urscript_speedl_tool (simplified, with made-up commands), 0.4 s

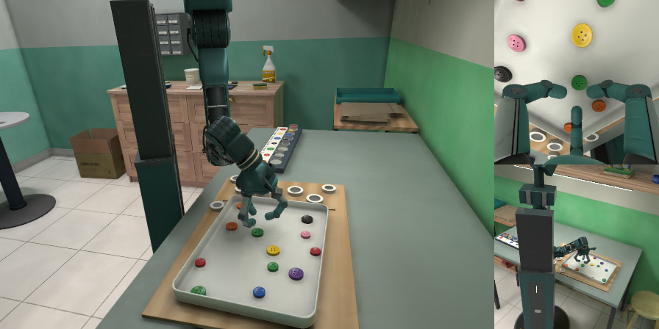R 9 455 677, 0 100 0, -100 0 4, 34, tips 0 -25 136, 22 13 137, -21 12 137. Base. Camera 509, -2 41 91, 100 4 0

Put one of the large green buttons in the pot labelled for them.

speedl(in_tool([0.016, 0.008, 0.032, 0.00, 0.00, 0.05]), a=5)
rq_move(197)
set_thumb([0.000, 0.000, 0.000])
set_index([0.000, 0.000, 0.000])
set_middle([0.000, 0.000, 0.000])
set_base([0.000, 0.000, 0.000])
